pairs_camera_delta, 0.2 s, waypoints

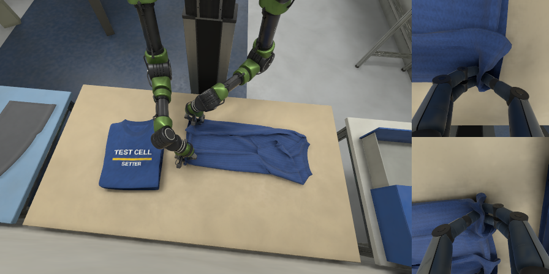R -96 104 950, 0 40 92, -99 -15 7, 3, tips 0 -9 142, 12 11 145, -12 11 145. L -59 -86 1032, -3 39 92, -99 -15 4, 2, tips 0 9 142, 12 -10 144, -12 -10 144. Base. Camera 942, 1 -39 -92

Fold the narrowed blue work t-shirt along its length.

R: position x=-3 y=-8 z=-17 rotation rx=-0.4 ry=+1.0 rz=-1.0 grip=-3 thumb thumb_x=+0 thumb_y=+11 thumb_z=-5 index index_x=+0 index_y=-10 index_z=-4 middle middle_x=+0 middle_y=-11 middle_z=-4 | L: position x=-4 y=-8 z=-16 rotation rx=+0.3 ry=-1.8 rz=+0.8 grip=-2 thumb thumb_x=+0 thumb_y=-11 thumb_z=-4 index index_x=+0 index_y=+10 index_z=-3 middle middle_x=+0 middle_y=+9 middle_z=-3
